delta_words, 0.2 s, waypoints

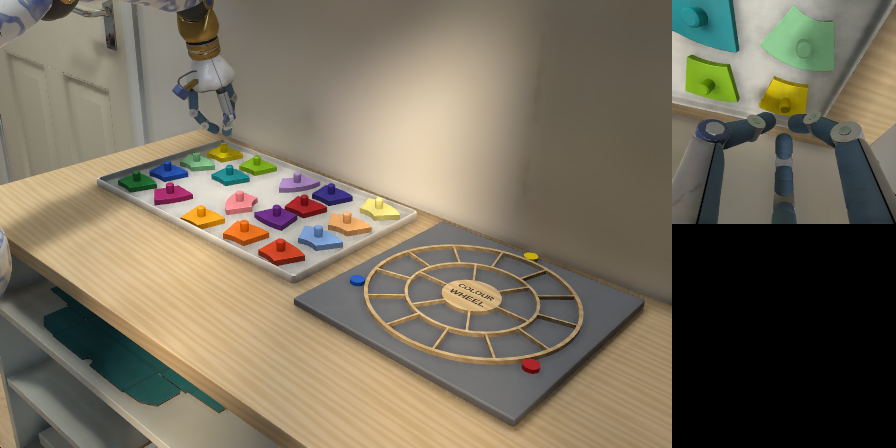R -210 475 1377, 15 98 15, -54 -4 84, 14, tips 0 -18 145, 12 7 144, -12 7 144. Base. Camera 543, 1 44 90, 100 -3 0

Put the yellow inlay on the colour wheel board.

R down 6 open 8t500499501i505503502m495502502 B500500500
